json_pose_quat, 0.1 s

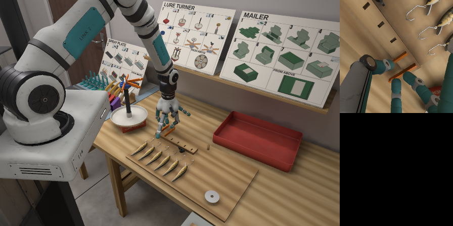R 347 431 902, -1 0 -100, -81 59 0, 24, tips 0 -20 146, 112 -37 129, 12 16 147, -12 16 147, -112 -37 129. Base. Camera 420 -452 1561, -6 83 -56, 100 7 -1
{"arm": {"position": [0.347, 0.431, 0.902], "rotation": [0.004, 0.452, -0.892, 0.000], "gripper": 0.024, "thumb": [0.000, -0.020, 0.146], "index": [0.112, -0.037, 0.129], "middle": [0.012, 0.016, 0.147], "ring": [-0.012, 0.016, 0.147], "little": [-0.112, -0.037, 0.129]}, "base": [0.000, 0.000, 0.000]}

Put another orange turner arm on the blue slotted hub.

{"arm": {"position": [0.348, 0.433, 0.899], "rotation": [0.002, 0.460, -0.888, 0.001], "thumb": [0.000, -0.021, 0.146], "index": [0.113, -0.036, 0.130], "middle": [0.011, 0.016, 0.147], "ring": [-0.012, 0.017, 0.147], "little": [-0.112, -0.037, 0.130]}}
